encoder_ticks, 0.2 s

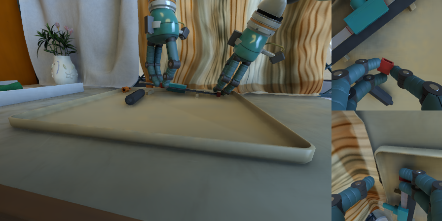R joints 99 77 -55 117 -108 67 80, 597 -162 37, 48 28 -83, -86 30 -40, 36, tips 0 -27 146, 12 26 147, -12 26 146. L joints 128 43 -75 88 -83 94 -69, 536 8 50, 0 1 -100, -80 -60 -1, 7, tips 0 13 145, 12 -16 147, -12 -6 144. Torso joints 260. Base. Head 0 16. Camera 177 0 80, 96 0 -28, 0 -100 0
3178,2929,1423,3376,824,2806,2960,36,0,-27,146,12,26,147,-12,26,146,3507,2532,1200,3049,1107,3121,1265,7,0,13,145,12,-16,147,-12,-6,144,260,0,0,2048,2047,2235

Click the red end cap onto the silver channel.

3177,2928,1422,3376,820,2805,2961,38,0,-28,146,12,27,147,-12,29,147,3521,2545,1205,3011,1110,3151,1159,0,0,6,142,12,-4,142,-12,-6,144,260,0,0,2048,2047,2235
